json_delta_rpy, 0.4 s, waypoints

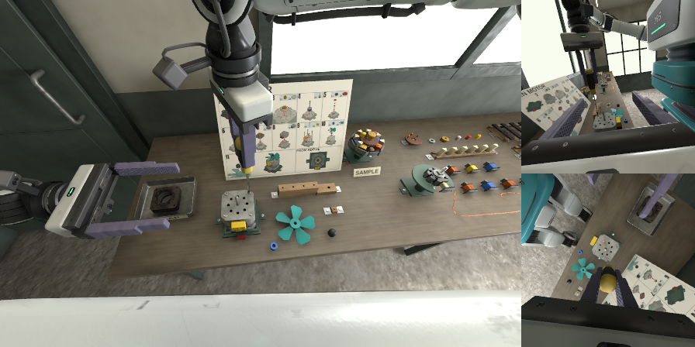R 406 28 1057, 0 0 -100, 89 46 0, 29. L 328 177 1038, 9 -99 -6, -100 -9 0, 113. Base. Head -1 54. Camera 143 -1 1352, 59 -1 -81, -2 -100 0

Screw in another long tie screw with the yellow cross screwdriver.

{"right": {"position": {"x": 1.2, "y": -1.0, "z": 3.0}, "rotation": {"roll": 0.0, "pitch": 0.1, "yaw": 45.7}, "grip": 0.00}, "left": {"position": {"x": -0.1, "y": 0.1, "z": -0.1}}}
